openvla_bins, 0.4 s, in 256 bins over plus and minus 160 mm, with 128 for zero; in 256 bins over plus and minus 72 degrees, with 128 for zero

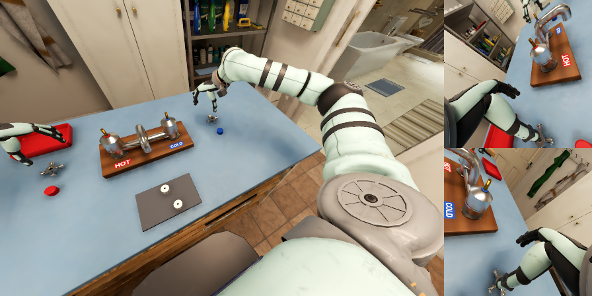R -65 -166 581, -8 61 79, -88 -42 23, 74, tips 13 -3 104, 20 82 105, 5 84 105. L -490 6 408, -8 60 79, -32 74 -59, 74, tips 13 3 105, 20 -82 106, 6 -85 105. Base. Camera 466, 8 -60 -79

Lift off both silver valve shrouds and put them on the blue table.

76 133 58 124 156 164 227 127 128 128 128 128 128 128 127 128 196 84 107 127 132 133 216 128 127 128 128 128 128 127 129 128 128 128 128
